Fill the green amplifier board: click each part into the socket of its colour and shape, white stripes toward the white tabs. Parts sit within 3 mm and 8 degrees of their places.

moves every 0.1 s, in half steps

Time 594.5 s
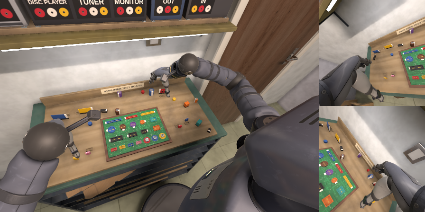C552 R517627380500600500431500573096t515488623i521606624m504606625r487607622l472604602e605612383 L441621305500600500568500427096t515512623i521394624m504394625r487393622l472396602e435607217

hold
B500500495
B501500483
B501500467
R504500504 L504500504 B501500451
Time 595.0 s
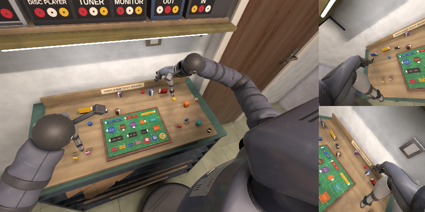C552 R525627383500600500436500577096t515488623i521606624m504606625r487607622l472604602e611612382 L444621313500600500563500423096t515512623i521394624m504394625r487393622l472396602e433607223

B502500440
B503500433
R503500500 L501498501 B503500431
L499500501 B502500433
B502500440
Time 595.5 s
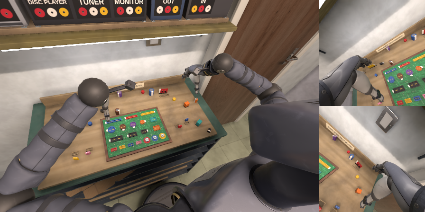C552 R559627391500600500458500591096t515488623i521606624m504606625r487607622l472604602e641612368 L463621344500600500542500409096t515512623i521394624m504394625r487393622l472396602e429607259

B501500450
R499500499 B501500464
R496500498 L497500497 B501500480
L496500496
R494498500 L494500497
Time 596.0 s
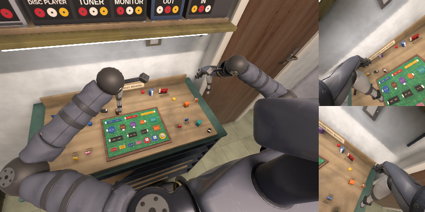C552 R572627392500600500466500594096t515488623i521606624m504606625r487607622l472604602e654612359 L472621353500600500534500406096t515512623i521394624m504394625r487393622l472396602e431607275

hold
hold
hold
hold
hold
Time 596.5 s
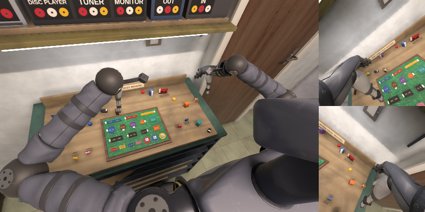C552 R571627392500600500466500594096t515488623i521606624m504606625r487607622l472604602e653612360 L471621353500600500534500406096t515512623i521394624m504394625r487393622l472396602e431607275

R499500499
hold
hold
hold
Li498500500m500512501r500507501l500501501
Li496500500m500543488r500533498l501518507
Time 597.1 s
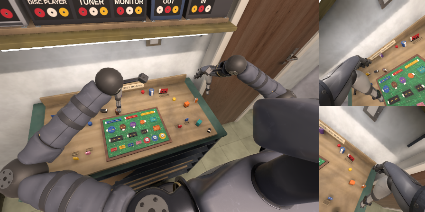C552 R571627391500600500466500594096t515488623i521606624m504606625r487607622l472604602e653612360 L471621353500600500534500406096t515512623i520394624m504402626r488398622l472397603e431607275

Li495500500m501558464r501561474l505549500
Lm502543455r502554453l507562474
Li498500500m502519466r499529452l505542454
Lm501504486r500507473l502515462
Lm500502493r501501489l500500480
